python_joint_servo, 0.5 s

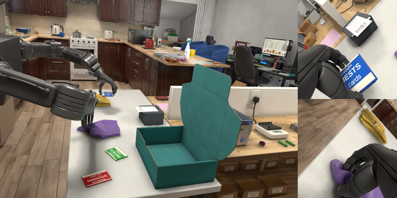R joints 79 28 -105 109 78 -37 -8, 391 48 811, 0 1 -100, 0 100 1, 32, tips 13 17 104, 18 62 105, 4 62 105, -11 62 102, -24 64 92. L joints 82 67 -89 118 52 -62 57, 522 253 914, 2 0 -100, -100 7 -2, 59, tips 12 -4 104, 17 -75 105, 3 -76 105, -11 -73 102, -23 -72 92. Torso joints 676. Base. Camera 378 -974 1302, 29 90 -31, 96 -28 9
right.servo_j([1.372, 0.481, -1.828, 1.899, 1.368, -0.649, -0.139])
right.gripper.move(0.032)
right.move_thumb(0.013, 0.017, 0.104)
right.move_index(0.018, 0.062, 0.105)
right.move_middle(0.004, 0.062, 0.105)
right.move_ring(-0.011, 0.062, 0.102)
right.move_little(-0.024, 0.064, 0.092)
left.servo_j([1.429, 1.164, -1.555, 2.063, 0.915, -1.078, 0.993])
left.gripper.move(0.059)
left.move_thumb(0.012, -0.004, 0.104)
left.move_index(0.017, -0.075, 0.105)
left.move_middle(0.003, -0.076, 0.105)
left.move_ring(-0.011, -0.073, 0.102)
left.move_little(-0.023, -0.072, 0.092)
torso.move(0.676)
base.move(0.000, 0.000, 0.000)

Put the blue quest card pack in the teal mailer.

right.servo_j([1.453, 0.514, -1.765, 2.035, 1.172, -0.764, 0.300])
right.gripper.move(0.046)
right.move_thumb(0.013, 0.009, 0.104)
right.move_index(0.018, 0.069, 0.105)
right.move_middle(0.003, 0.069, 0.105)
right.move_ring(-0.011, 0.069, 0.102)
right.move_little(-0.023, 0.071, 0.092)
left.gripper.move(0.044)
left.move_thumb(0.013, -0.013, 0.105)
left.move_index(0.017, -0.070, 0.105)
left.move_middle(0.003, -0.073, 0.105)
